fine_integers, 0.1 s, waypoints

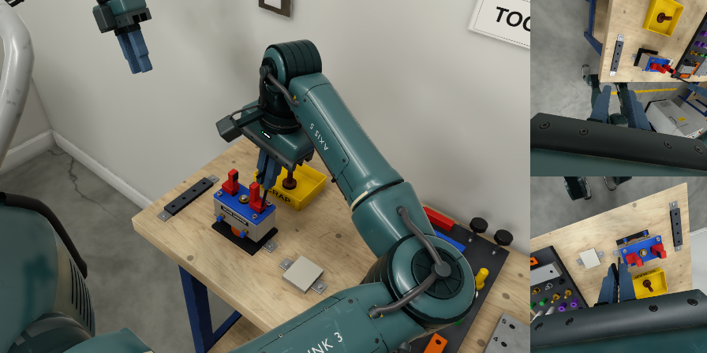R 459 -50 209, -5 13 -99, 9 99 12, 4. L 491 287 268, -9 -43 -90, 1 -90 43, 25. Base. Camera 57 -368 707, 56 45 -69, 64 -77 2
45863,-4994,20884,-1379,-30727,-1914,427,49133,28696,26842,26921,-177,-1257,2469,0,0,0

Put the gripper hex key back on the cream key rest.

45310,-6734,21942,8438,-29841,-3280,39,48544,27181,26733,26971,-156,-1280,2469,55,31,-6
